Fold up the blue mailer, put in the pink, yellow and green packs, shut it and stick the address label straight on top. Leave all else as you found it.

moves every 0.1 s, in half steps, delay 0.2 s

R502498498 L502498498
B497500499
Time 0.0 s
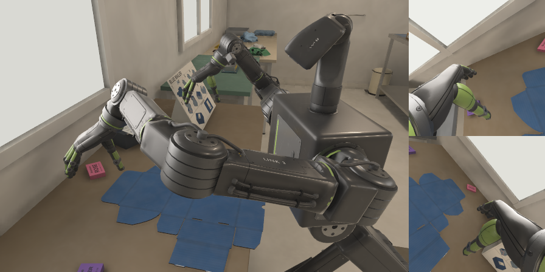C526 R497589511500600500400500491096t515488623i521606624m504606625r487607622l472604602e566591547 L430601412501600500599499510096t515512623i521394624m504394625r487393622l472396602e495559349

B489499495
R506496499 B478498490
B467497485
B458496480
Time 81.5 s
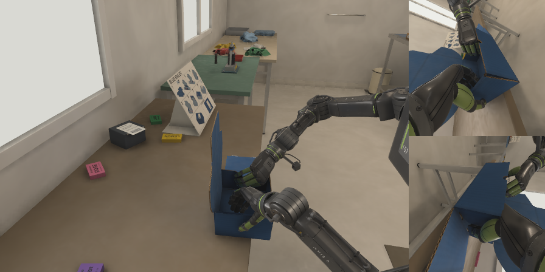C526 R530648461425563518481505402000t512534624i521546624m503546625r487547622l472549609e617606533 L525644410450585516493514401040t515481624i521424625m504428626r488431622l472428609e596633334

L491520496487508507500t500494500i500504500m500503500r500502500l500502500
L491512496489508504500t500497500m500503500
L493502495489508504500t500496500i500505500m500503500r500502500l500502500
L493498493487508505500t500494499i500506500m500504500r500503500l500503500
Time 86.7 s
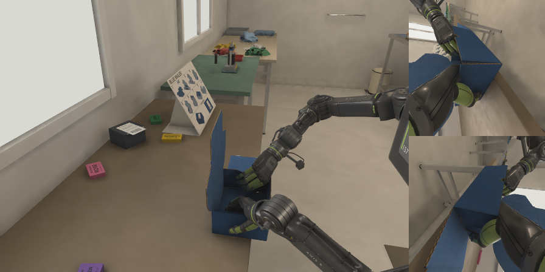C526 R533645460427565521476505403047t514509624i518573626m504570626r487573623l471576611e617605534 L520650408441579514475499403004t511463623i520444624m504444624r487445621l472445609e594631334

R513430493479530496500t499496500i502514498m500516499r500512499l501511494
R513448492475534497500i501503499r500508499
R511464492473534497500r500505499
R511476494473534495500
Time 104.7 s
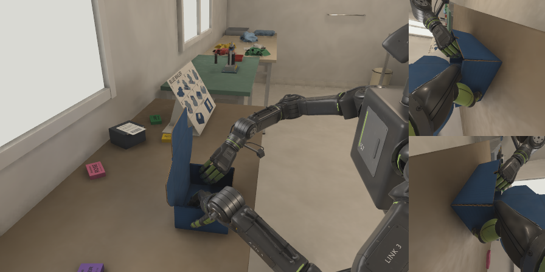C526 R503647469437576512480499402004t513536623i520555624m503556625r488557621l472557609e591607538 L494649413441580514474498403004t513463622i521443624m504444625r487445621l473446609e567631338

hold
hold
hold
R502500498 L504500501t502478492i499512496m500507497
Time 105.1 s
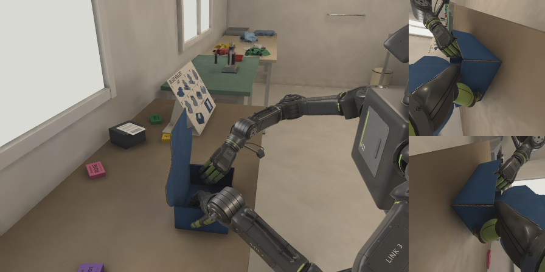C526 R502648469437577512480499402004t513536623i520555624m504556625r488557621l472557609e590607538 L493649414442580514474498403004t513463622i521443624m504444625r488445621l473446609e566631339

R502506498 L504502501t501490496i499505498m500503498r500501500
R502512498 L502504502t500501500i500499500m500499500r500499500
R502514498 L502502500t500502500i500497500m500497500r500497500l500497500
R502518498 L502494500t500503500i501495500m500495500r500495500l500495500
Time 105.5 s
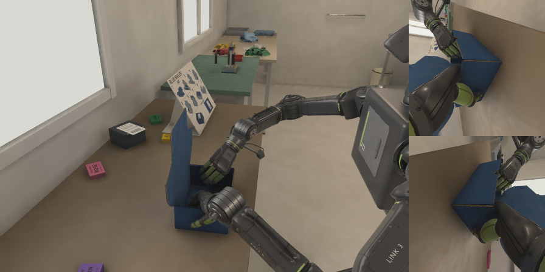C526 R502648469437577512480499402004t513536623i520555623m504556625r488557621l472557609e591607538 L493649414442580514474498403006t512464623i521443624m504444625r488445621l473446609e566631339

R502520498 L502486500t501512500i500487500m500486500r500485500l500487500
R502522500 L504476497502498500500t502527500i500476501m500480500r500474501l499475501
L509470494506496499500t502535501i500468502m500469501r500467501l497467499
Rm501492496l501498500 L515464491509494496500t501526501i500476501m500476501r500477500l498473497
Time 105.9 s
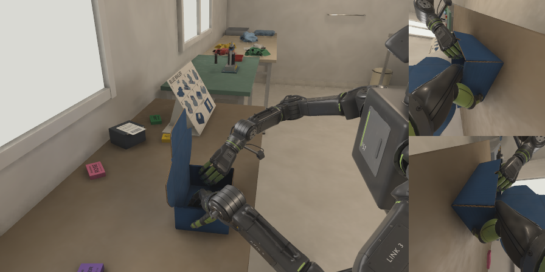C526 R502649469437577511480498402004t512536623i520555623m504556625r488557621l471557609e590608538 L494646414442580515475499403045t514484624i521422626m504426625r488423622l472424610e566630339

L520456488511494496500t501513500i500487499m500483500r500485499l501485496
L526440485507496497500l502494497
L525428483504496497500r500497500
L514438477512490490500
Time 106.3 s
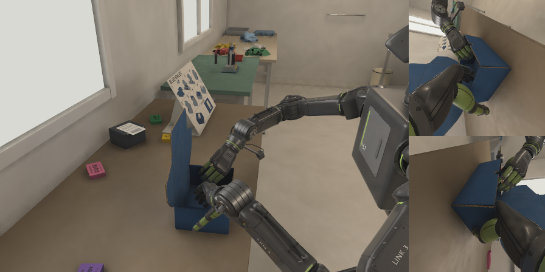C526 R502649469437577511480498402004t512536623i520555623m504555625r488557621l472557610e590608538 L499635411443580518479506403084t515503624i522404625m504404625r488403621l472404607e567628335

L498456470523480479500
L487474466529474470500
L483480463534470467500
L480486461536468467500
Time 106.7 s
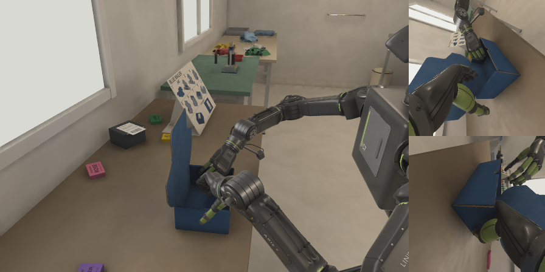C526 R502649469437577511480498402004t512536623i520555623m504555625r488557621l472557610e590608538 L499627406452585523493522403085t515504624i522403625m504404625r488403622l473406607e568626331

L480486461536468467500
L481486463536470467500
L481486463536470467500
L483486463536468467500
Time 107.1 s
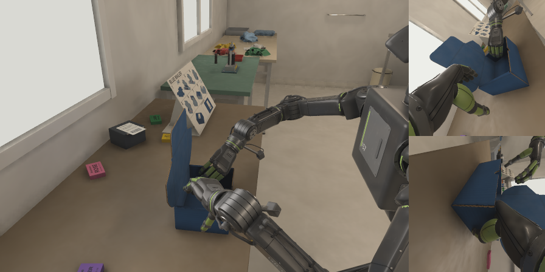C526 R502649469437577511480498402004t512536623i520555623m504555625r488557621l472557610e590608538 L495623397468586539527548417085t515504624i522403625m504404625r488403622l473406607e572628329

L482486461536468467500
L482486461534468467500
L483488463534468467500
L483488463536468467500
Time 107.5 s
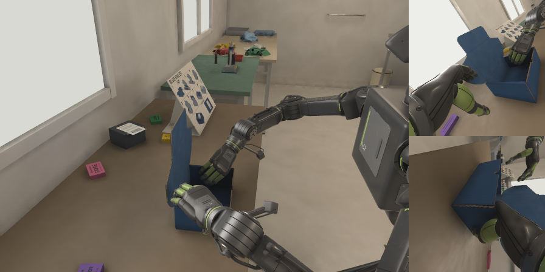C526 R502649469437577511480498402004t512536623i520554623m504555625r488557621l472557610e590608538 L493620390477581554555556438085t515504624i522403625m504404625r488403622l473406607e577631327

L479490465536468467500
L462494481536468467500
L444502496536468467500
L434506504536470467500
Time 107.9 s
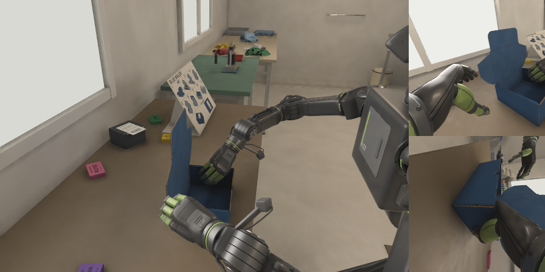C526 R502649469437577512480498402004t512536623i520555623m504555625r488557621l472557610e590608538 L487618384481569570580552470085t515504624i522403625m504404625r488403622l473406607e579633327

L432508507534470467500e469508540
L432506507534468467500
L432506507536466467500
L432506507536468467500
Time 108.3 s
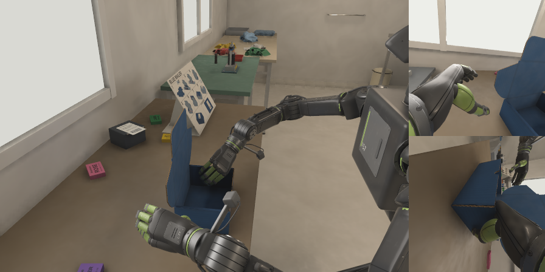C526 R502649469437577511480498402004t512536623i520555623m504555625r488557621l472557610e590608538 L473619385479553582594533502085t515504624i522403625m504404625r488403622l473406607e573634335

L437508510534470467500
L447506522529476472500
L462504538523486479500
L483500560512500488500
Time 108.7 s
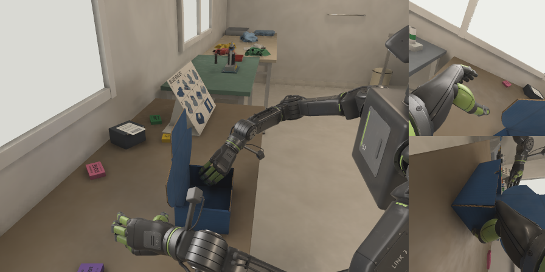C526 R502649469437577511480498402004t512536623i520555623m504555625r488557621l472557610e590608538 L459620388472537588596507528085t515504624i522403625m504404625r488403622l473406607e566634344

L504498575503512495500
L532498553500520500500
L553498524498522500500
L562498507498522500500
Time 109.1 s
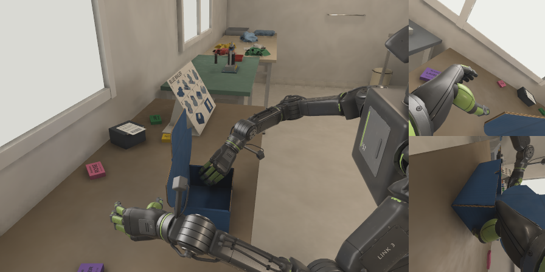C526 R502649469437577511480498402004t512536623i520555623m504555625r488557621l472557610e590608538 L462620401481534592598500520085t515503624i522403625m504404625r488403622l473406607e563634350

L563496510500522500500
L559498521500520500500
L557498532500518500500
L549498544500514500500
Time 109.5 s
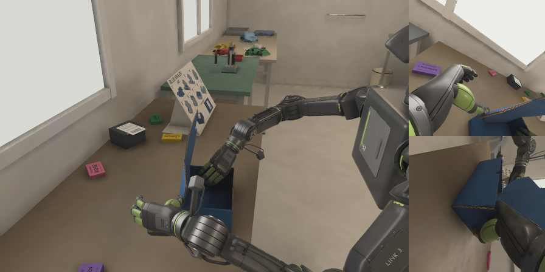C526 R502649468436576511481498402004t512536623i520554623m504556625r488557621l472557610e590608538 L473620403494534594600500507082t515500625i522403625m504404625r488403622l473406607e568636346

Ri500492497m500492497l501497499 L537500554500508500500t500506499
L518502564500506500500
L499500567500506500500t500508499
L479500563500508502500t500506499
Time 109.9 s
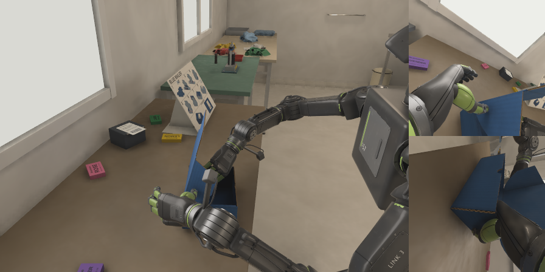C526 R502649468436576510481498402004t512536623i520554623m504556625r488558621l472557610e591608538 L481620414501534594600500499083t515501625i522403625m504404625r488403622l473406607e570639348

L466500557500510502500
L458500547500510500500t501500500
L458500534500508500500
L459500522500506500500t501496501
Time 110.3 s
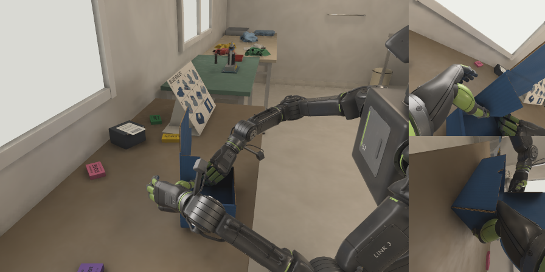C526 R502649469436576510481498402004t512536623i520555623m504556625r488557621l472556609e591608538 L475620425509534594600500491090t514509623i522403625m504404625r488403622l473406607e562635357

L463500517498504500500t501495501
L466500513498502500500t501493502
L473500507500502500500t501493502
Ri500490496r500499500 L495500497500498500500t500492502
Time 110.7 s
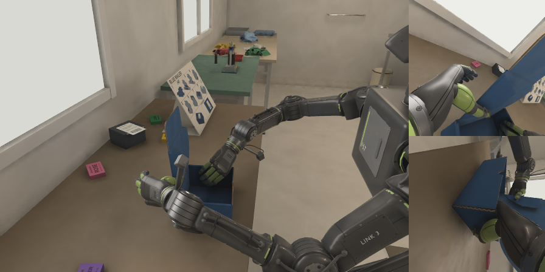C526 R502649468436576511480498402004t512536623i520555623m504556625r488557620l472555609e591608538 L467620429513534593599500486089t516508623i522403625m504404625r488403622l473406607e555628363

L522498486500494500500
L541498470500490500500t499493501
L550496454500488502500
L544496441500488502500
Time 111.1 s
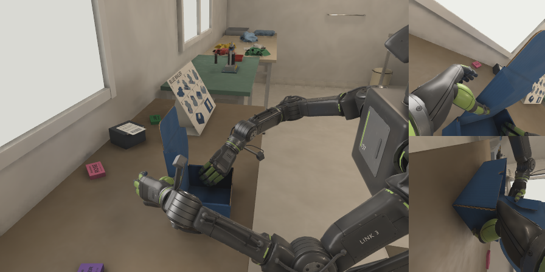C526 R502649468436576512480498402004t512536623i520555623m504556625r488557621l472555609e590608538 L471620425509534594600500491083t516502625i522403625m504404625r488403622l473406607e558631359

L528498432500488500500t499498500
L511498427500490500500t499501500
Rt507526488r500498500l499500500 L498498425500494500500t500503499
L492498426t500504499
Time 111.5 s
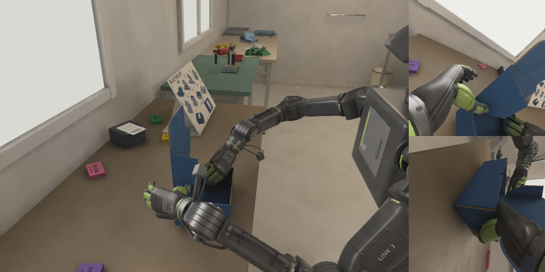C526 R502649468436576512480498402004t512536623i520555623m504556625r488557621l472555609e590608538 L476620412501534594600501499081t515499625i522403625m504404625r488403622l473405607e566636349

L491498430
L494498456
Rm501492496r500497499l501500500
L502498502500500500500
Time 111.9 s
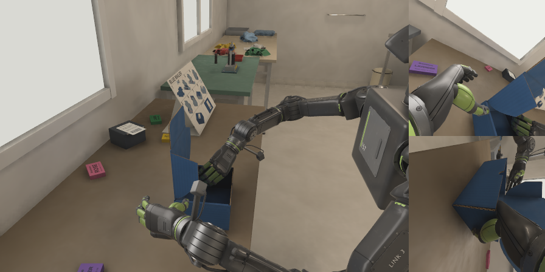C526 R502649468436576512480498402004t512536623i520555623m504556625r487556621l471555609e590608538 L474620398500534594600501500084t515503624i522403625m504404625r488403622l473405607e567634343

Rl501499500
R507518503t505520492i500492497m500494498r501498499 L508498500496502501500t500493500i499507500m500506500r500506500l499507502
R507510503t502507498i500497499m500498499r500499500 L541496492481510506500t500487500i499513500m500512500r500512500l499513502
R507500503t500499500i500501500m500501500r500501500l500502500 L580492483463518511500t500488500i500512500m500512500r500512500l500513501
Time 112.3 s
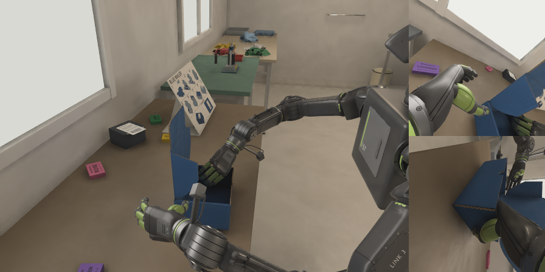C526 R502649468436576512480498402004t512536623i520555623m504556625r487556621l472555609e590608538 L475620398501535594600501499081t515501624i521405625m504405625r488404622l473408608e568634343

R507498503t500497500i500503500m500503500r500504500 L600490479454522515500t500488500i500512500m500512500r500512500l500507499
R505498503t500496500i500505500m500505500l501502499 L601490485452522515500t500497500i500502500m500501500r500506500l500499499
R503492504t502484500i500518501m500515500r500515500l500519500 L596492510452524515500t501487499i500507500m500503499r500506500l499500500
R503484504t503471500i500528502m500528500r500527501l501529500 L587496539452524515500t500497500i500504500m500504500l500501500
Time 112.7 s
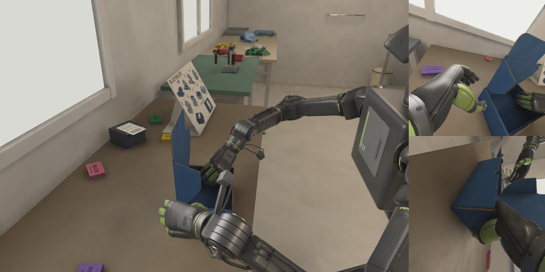C526 R502648469437577512480499402014t512531623i521560624m504560625r487560621l473558609e591608538 L496619394509566575598508482054t515487624i521419625m504418625r488420622l473419609e575631329

R502474502498498498500t503469501i500530502m500532501r500534501l500533498 L583500553450526516500t500498500
R507468503495494497500t501478500i500521500r500523500l500521497 L578500558450526514500t500497500i500503500m500501500
R511460504493492493500i500512499m500512499r500512499 L555502575452524513500t500501500i501500500m500501500
R515450503492490491500t500497500m500505499l500504498 L528506596452524515500t500501500i500499500
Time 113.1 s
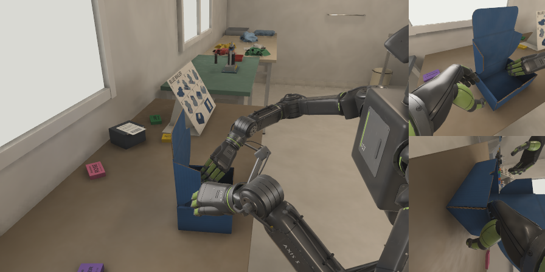C526 R503643469438578508483497402080t515498624i521593626m504594626r487595622l473595607e591605539 L513621404511589544592508461043t515481624i521425625m504422625r488422622l473421609e572625326

R521434504495492495500 L510510606452524515500
R528424507495498497500 L497512604454522515500
R524436518484510493500 L470514589466518513500
R513456528471520489500 L444520572475512509500
